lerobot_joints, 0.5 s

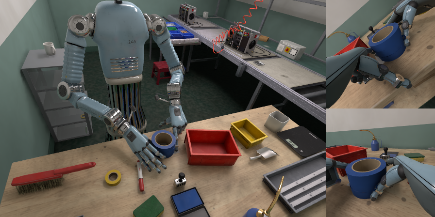R joints 17 23 -36 92 30 -28 46, 515 41 920, -8 66 -74, 98 17 5, 108, tips 19 42 128, 25 151 130, 6 196 114, -18 202 93, -42 176 76. L joints 1 32 -22 116 14 -60 29, 450 161 904, -8 -6 -100, -99 13 7, 84, tips 68 -22 116, 24 -183 112, 6 -63 69, -9 -58 64, -21 -58 56. Torso joints 535. Camera 1003 -167 1596, -70 33 -63, 36 93 8
{"right_j1.pos": 17.3, "right_j2.pos": 22.8, "right_j3.pos": -36.4, "right_j4.pos": 91.6, "right_j5.pos": 30.0, "right_j6.pos": -28.0, "right_j7.pos": 46.1, "right_grip.pos": 100, "right_thumb_x.pos": 19.1, "right_thumb_y.pos": 42.5, "right_thumb_z.pos": 127.7, "right_index_x.pos": 25.4, "right_index_y.pos": 150.9, "right_index_z.pos": 129.8, "right_middle_x.pos": 5.6, "right_middle_y.pos": 196.5, "right_middle_z.pos": 113.9, "right_ring_x.pos": -18.3, "right_ring_y.pos": 202.4, "right_ring_z.pos": 93.3, "right_little_x.pos": -42.3, "right_little_y.pos": 176.0, "right_little_z.pos": 76.4, "left_j1.pos": 1.5, "left_j2.pos": 31.7, "left_j3.pos": -21.6, "left_j4.pos": 115.6, "left_j5.pos": 13.7, "left_j6.pos": -60.3, "left_j7.pos": 28.9, "left_grip.pos": 78, "left_thumb_x.pos": 67.7, "left_thumb_y.pos": -22.1, "left_thumb_z.pos": 115.6, "left_index_x.pos": 24.3, "left_index_y.pos": -182.9, "left_index_z.pos": 111.6, "left_middle_x.pos": 6.2, "left_middle_y.pos": -62.5, "left_middle_z.pos": 69.0, "left_ring_x.pos": -9.1, "left_ring_y.pos": -58.4, "left_ring_z.pos": 63.7, "left_little_x.pos": -20.8, "left_little_y.pos": -57.7, "left_little_z.pos": 56.3, "t1.pos": 534.7}

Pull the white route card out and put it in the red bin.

{"right_j1.pos": 17.3, "right_j2.pos": 22.7, "right_j3.pos": -36.4, "right_j4.pos": 91.5, "right_j5.pos": 30.0, "right_j6.pos": -28.1, "right_j7.pos": 46.1, "right_grip.pos": 100, "right_thumb_x.pos": 19.0, "right_thumb_y.pos": 33.9, "right_thumb_z.pos": 127.6, "right_index_x.pos": 25.3, "right_index_y.pos": 157.0, "right_index_z.pos": 127.8, "right_middle_x.pos": 5.6, "right_middle_y.pos": 196.0, "right_middle_z.pos": 114.7, "right_ring_x.pos": -18.1, "right_ring_y.pos": 201.8, "right_ring_z.pos": 94.1, "right_little_x.pos": -42.4, "right_little_y.pos": 176.2, "right_little_z.pos": 76.3, "left_j1.pos": 1.8, "left_j2.pos": 31.8, "left_j3.pos": -21.7, "left_j4.pos": 115.4, "left_j5.pos": 13.9, "left_j6.pos": -61.0, "left_j7.pos": 28.8, "left_grip.pos": 77, "left_thumb_x.pos": 67.9, "left_thumb_y.pos": -20.1, "left_thumb_z.pos": 115.5, "left_index_x.pos": 32.1, "left_index_y.pos": -180.4, "left_index_z.pos": 115.2, "left_middle_x.pos": 6.2, "left_middle_y.pos": -62.2, "left_middle_z.pos": 69.6, "left_ring_x.pos": -9.5, "left_ring_y.pos": -58.5, "left_ring_z.pos": 63.0, "left_little_x.pos": -19.9, "left_little_y.pos": -58.1, "left_little_z.pos": 57.1, "t1.pos": 534.7}
